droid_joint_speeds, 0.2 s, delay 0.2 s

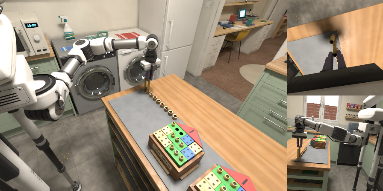R joints -53 103 83 90 77 97 52, 779 66 124, 0 0 -100, 100 -1 0, 14. Torso joints 607. Base. Camera 316 -536 606, 45 63 -63, 83 -55 4

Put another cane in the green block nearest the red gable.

[0.19, 0.29, -0.22, -0.12, -0.27, 0.25, -0.21, 0.93, 0.000, 0.000, 0.000, 0.00]
